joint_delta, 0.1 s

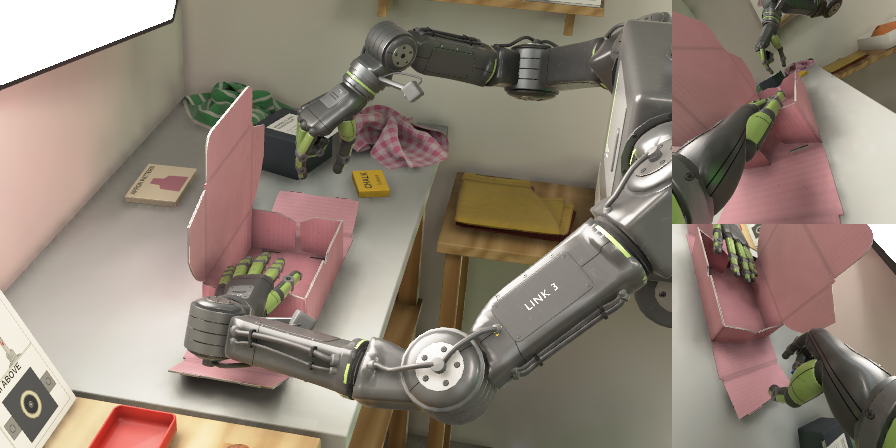R joints 47 52 -42 107 63 -67 -1, 518 -217 105, 12 -4 -99, 76 65 7, 31, tips 15 15 124, 15 78 125, 7 44 74, -10 40 65, -21 40 59. L joints 47 26 -44 58 111 -74 -76, 526 92 5, -10 -47 -88, -13 88 -46, 29, tips 57 -103 75, 27 -141 100, 4 -153 102, -18 -145 97, -40 -123 85. Torso joints 383. Base. Camera 231 1291 856, 15 -86 -48, -98 -19 3

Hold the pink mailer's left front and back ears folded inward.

R438537530519391493739501t500500500i500499500m500500499r500500500l500499501 L491496498486497499487503t503503503i500498496m500500500r500500500l500504504 B500500500
